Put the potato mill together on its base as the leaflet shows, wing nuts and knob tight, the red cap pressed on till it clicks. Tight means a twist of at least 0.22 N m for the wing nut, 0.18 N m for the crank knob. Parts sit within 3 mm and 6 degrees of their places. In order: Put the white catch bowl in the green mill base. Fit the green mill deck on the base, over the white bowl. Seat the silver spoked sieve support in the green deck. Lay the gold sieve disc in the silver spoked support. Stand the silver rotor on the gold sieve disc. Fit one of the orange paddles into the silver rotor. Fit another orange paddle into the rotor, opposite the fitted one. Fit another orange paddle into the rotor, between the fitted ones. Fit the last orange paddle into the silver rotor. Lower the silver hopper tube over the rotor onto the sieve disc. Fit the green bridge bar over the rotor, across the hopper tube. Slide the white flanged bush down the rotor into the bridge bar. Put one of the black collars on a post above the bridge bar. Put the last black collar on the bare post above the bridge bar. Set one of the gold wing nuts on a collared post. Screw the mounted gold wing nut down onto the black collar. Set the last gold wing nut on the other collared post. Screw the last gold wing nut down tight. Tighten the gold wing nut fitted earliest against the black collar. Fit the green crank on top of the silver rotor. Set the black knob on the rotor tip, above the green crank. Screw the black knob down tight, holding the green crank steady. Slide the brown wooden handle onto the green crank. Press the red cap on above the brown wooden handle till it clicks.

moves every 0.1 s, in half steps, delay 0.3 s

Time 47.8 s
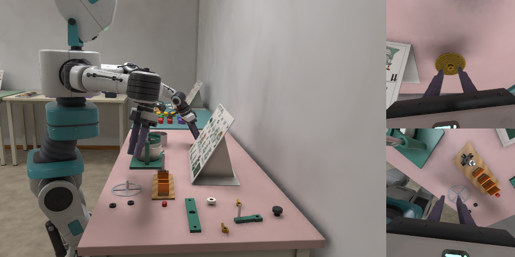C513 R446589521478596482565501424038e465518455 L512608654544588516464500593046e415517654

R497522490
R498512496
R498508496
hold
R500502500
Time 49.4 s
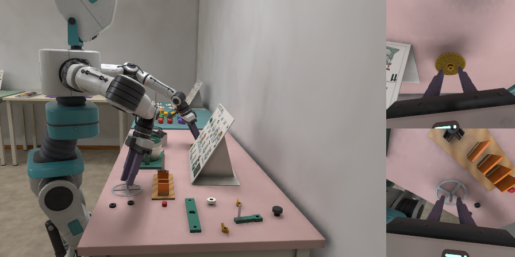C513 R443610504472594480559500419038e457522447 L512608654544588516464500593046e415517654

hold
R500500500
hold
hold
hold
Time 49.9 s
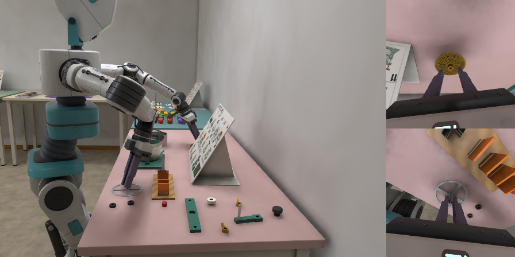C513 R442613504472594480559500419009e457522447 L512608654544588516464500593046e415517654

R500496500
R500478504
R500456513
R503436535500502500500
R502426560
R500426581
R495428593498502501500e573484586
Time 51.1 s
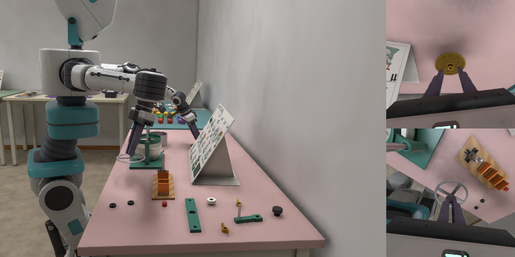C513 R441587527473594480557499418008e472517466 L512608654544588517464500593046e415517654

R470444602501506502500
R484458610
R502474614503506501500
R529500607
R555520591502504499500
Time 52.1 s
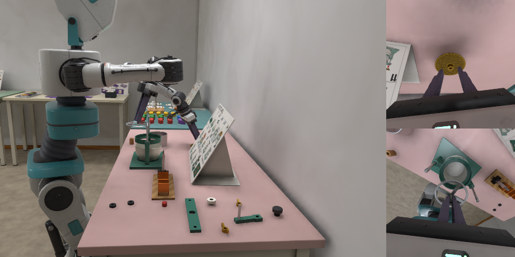C513 R441569580470594482550500414008e481509520 L512608654544588516464500593046e415517654

R509518500
R504510500
R502506499
hold
hold
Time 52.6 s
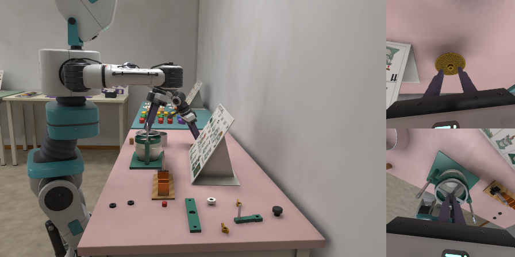C513 R449579583470594483549500413008e481514520 L512608654544588516464500593046e415517654

R500500500
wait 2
R500502500
R500506500502498499500
R498510501
R500510500
R500510500
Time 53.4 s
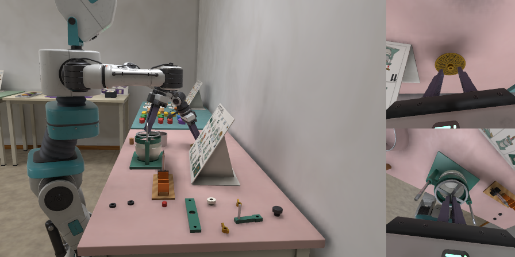C513 R449580583470594483550500413008e481515520 L512608654544588516464500593046e415517654

R500510500
R500510500
R500510500
R500510500
R500510500
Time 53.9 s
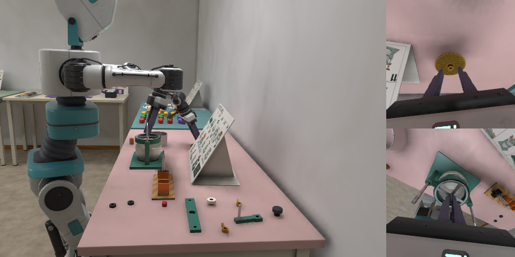C513 R449583583471594483550500413008e481516520 L512608654544588516464500593046e415517654

R500510500
R501510502
R501508502
R500504500
hold
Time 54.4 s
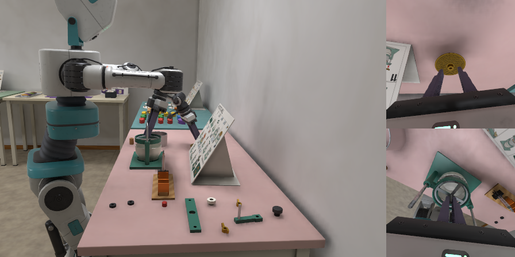C513 R449586583471594483550500413008e481517520 L512608654544588516464500593046e415517654

hold
R500502500502500499516 L509516504
L517530507
L514528506
R500500500 L510518506500500500464
L506510503
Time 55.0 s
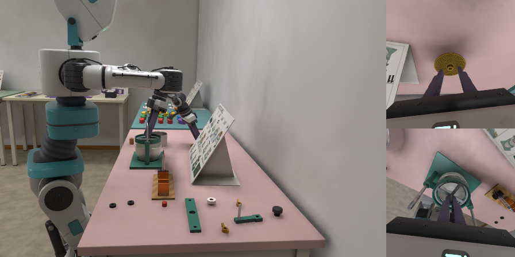C513 R449586583471594483550500413009e481518521 L514611654544588516465500594046e416519653

R501496502
R506478503 L502502499
R514458504e501472502
R520444499
R527440486501500497500
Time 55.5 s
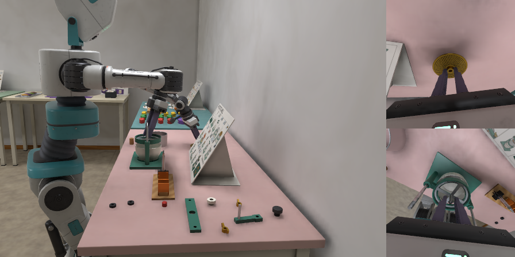C513 R449586583471594483550500413024e481518520 L516614655544588516464501593020e417524650

R534448462503498494500
R537456437506496490514 L500498500
R544468416508494485500 L497478499
R546480403510494481500 L491454496
R542494396512494480500 L471434484
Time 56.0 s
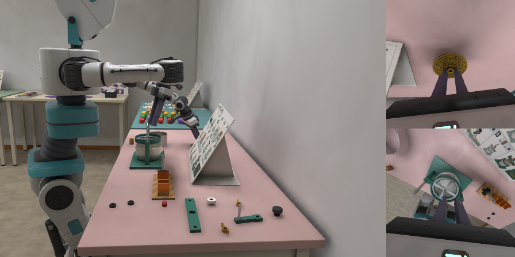C513 R457571578475596486551500414024e481509515 L516614655544588516464501593020e418524649

R538508392510492481500 L447428469
R534524394509492484500 L432430452e468410537
R533536399509494486500 L422438437e469412523
R527546414506496490500 L422444426
R519554433503498492500 L427448417
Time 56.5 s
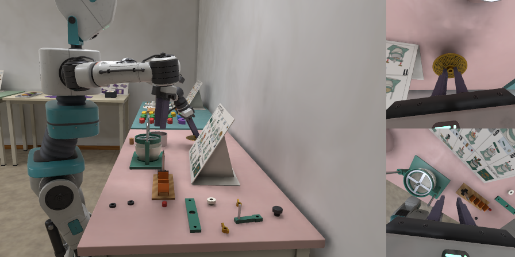C513 R469569550493600496556500417038e479507482 L507600650544588517464500593020e413511658

R511550460 L435454410
R504538482 L441458402e505452470
R503522494 L448462396
L448464394
L447464395
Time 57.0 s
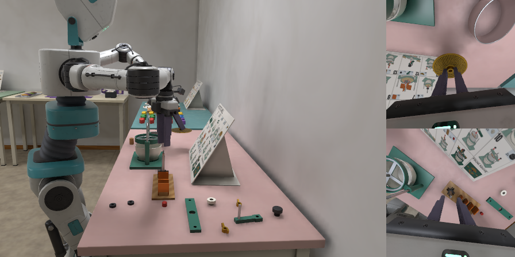C513 R474582533500600500559500419038e467514458 L488585628544588516464500593020e407492660

L444466398500500500500e517466446
L435468403e513462443
L427470412e507466449
L420476434e500472462
L421486453e498478474
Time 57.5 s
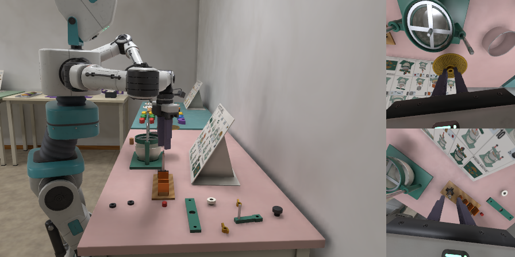C513 R475583532500600500558500419038e466515457 L472576599544588517464500593020e411482648

L440502473e501490481
L464516487e505500488
R500500500 L482518496
L493514499
L497508499
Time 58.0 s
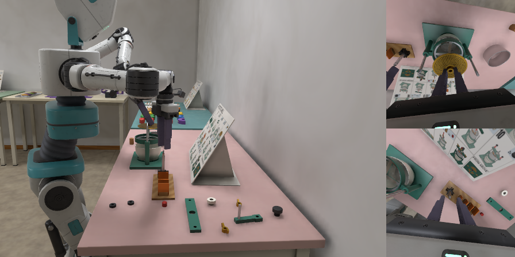C513 R474583532500600500558500419038e466515457 L453572585544588517464500593020e412475638

L499504498
hold
L500500500
L500500500
hold
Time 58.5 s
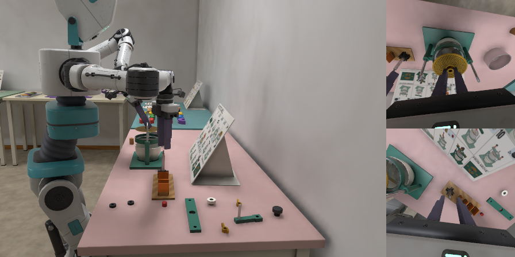C513 R474583532500600500558500419038e466515457 L452575585544588517464500593020e413476637

hold
L500502500
L502506499
L502508499
L503510501
L503510501
L500510500
L500508500
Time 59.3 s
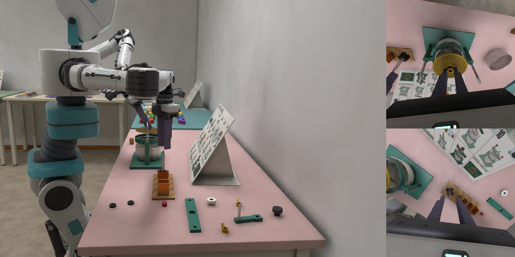C513 R474583532500600500558500419038e466515457 L452577585544588517464500593020e414477636

L500508500
L500510500
L500510500
L500510500
L500510500
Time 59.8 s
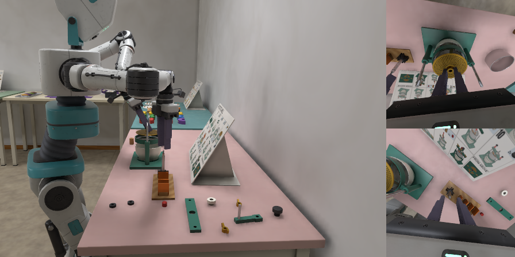C513 R474583532500600500558500419038e466515457 L452580585544588517464500593020e415479636

L500510500
L500510500
L499510498
L499510498
L500510500
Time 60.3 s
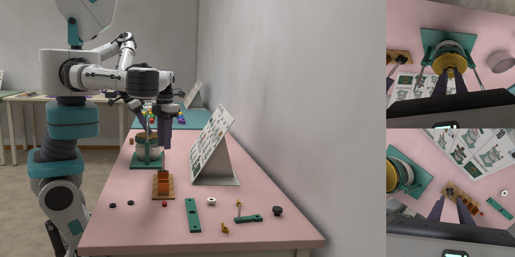C513 R474583532500600500558500419038e466515457 L452583585544588517464500593020e416481635

L501508502
L500508500
L500510500e503500492
L500508500
hold
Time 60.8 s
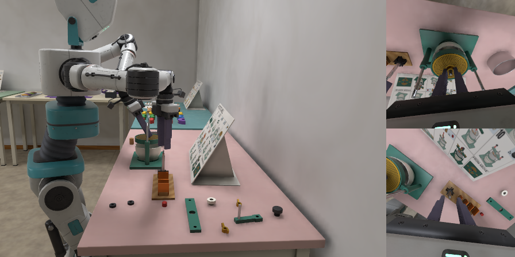C513 R474583532500600500558500419038e466515457 L453586585544588517464500593020e417483634

hold
R496518502 L498502501500500500516
R495534503 L498500501
R497544504e504506503
R498546501 L500500500
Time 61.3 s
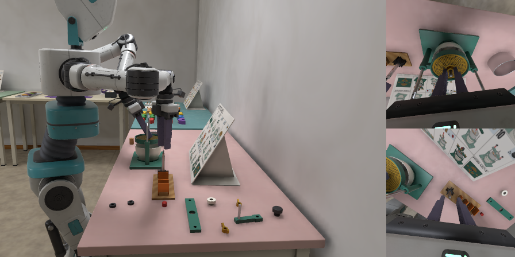C513 R474583532500600500558500419038e466515457 L453587585544588517464500593020e418482633

R500544500
R500542500 L499496498
R500532500 L489480497
R500520500500500500462 L481462494
R500510500 L481446494
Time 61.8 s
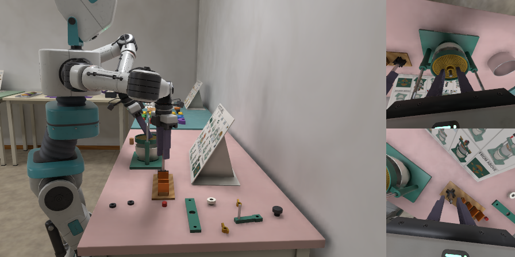C513 R474593533500600500558500419038e467517458 L452587585544588517464500593036e418482634

R500504500 L489440501
L514450518498500505500
L538462534497500508500
L554472555496500514500e471500561
L557480574493500517540e470512568
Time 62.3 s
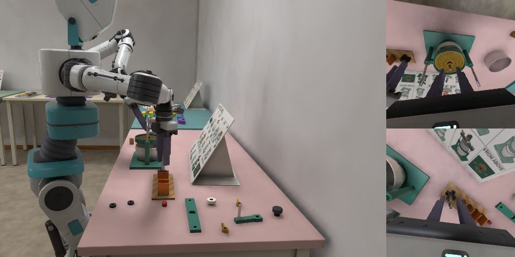C513 R474600533500600500558500419030e467519459 L449576584544588516464500593036e413476636

L538498589492500520540e468526576
R500496500 L511516598492500523540e465534575
R500480500 L493528603492500524540
R500462500 L483538604492500524540
R499452503 L480548603492500523540
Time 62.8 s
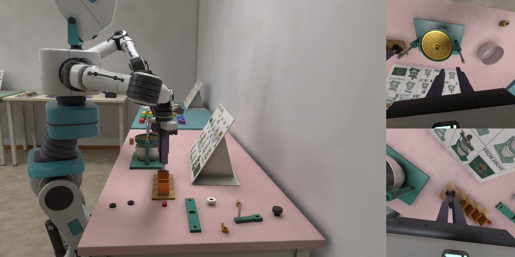C513 R474600533500600500558500419011e467519459 L461569601531594512464500593046e405478654

R497448508 L482554602493500522535
R495440525 L484560599494500519500e474542536
R493434547 L485564592497500515500e478536527
R486434573 L489562583497500511500e484538522
R480438594 L494556574498500505500
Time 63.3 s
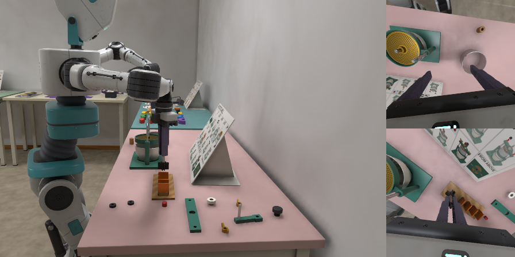C513 R473590533500600500558500419011e467516458 L457580629509600503464501593128e394491672

R476440605e544464605 L499540557501500502500
R472442605e534462607 L500522538
R464446603e522464610 L500508518
R453452599 L501500506
R446458590 L501498502500500500500
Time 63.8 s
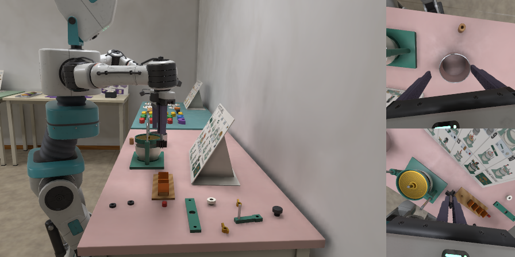C513 R469572554500600499558499419011e478508480 L454596651500600499464500593128e390501678

R442468574503498501500
R453490548 L499500498
R469510528
R485516515
R494514506
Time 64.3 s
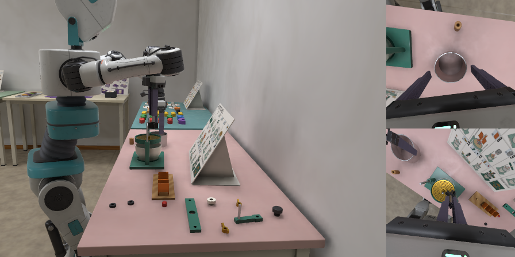C513 R455560580500600499559499419011e481500510 L454597653500600500464500593128e389502678

R498510501
R500506500
R500502500
hold
hold
